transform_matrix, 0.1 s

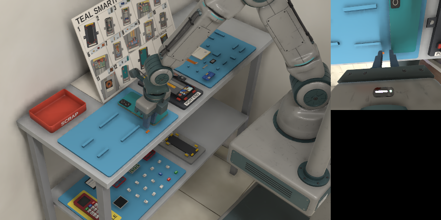R 402 320 40, 13 1 -99, 7 -100 0, 19. Base. Camera -347 1124 1134, 47 -55 -69, -74 -67 4
matrix: 0.989 0.071 0.129 0.402 0.070 -0.997 0.009 0.320 0.130 0.000 -0.992 0.040; gripper: 0.019
base: 0.000 0.000 0.000

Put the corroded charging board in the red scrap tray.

matrix: 0.993 0.071 0.098 0.407 0.070 -0.997 0.009 0.283 0.099 -0.002 -0.995 0.050; gripper: 0.016
